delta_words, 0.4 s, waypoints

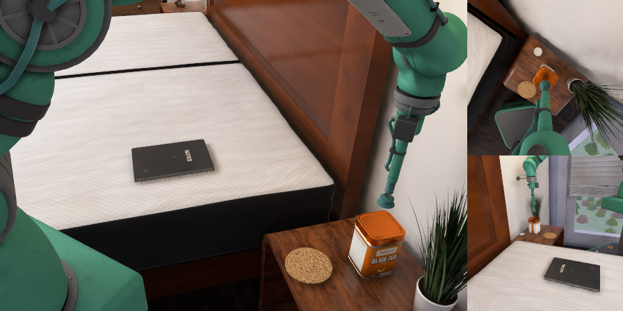R 294 504 596, -1 100 -1, 86 1 -50, 40. Camera 674, 0 55 83, 100 0 0

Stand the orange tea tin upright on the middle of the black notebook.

R right 1 down 54 tipaway 0
